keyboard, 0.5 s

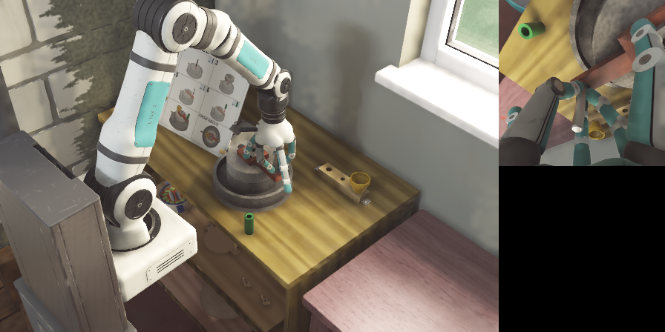R 64 1060 1217, 4 99 -9, 83 1 56, 5, tips 0 -10 146, 91 -29 145, 7 9 146, -6 9 145, -100 -32 140. Base. Camera 1199, 0 66 76, 100 0 0

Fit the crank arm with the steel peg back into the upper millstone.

> a1 f1 s1 e2 l1 z13
